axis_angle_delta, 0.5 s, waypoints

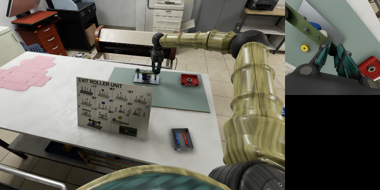R 860 -476 114, 0 0 -100, -14 -99 0, 21. Base. Head -24 46. Camera 125 -34 721, 64 -28 -72, -41 -91 0

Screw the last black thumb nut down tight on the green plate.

position: -0.1 0.0 -0.1; rotation: 0.00 0.00 -1.00 59.6; gripper: 0.0
base: 0.0 0.0 0.0
head: 0.1 0.0
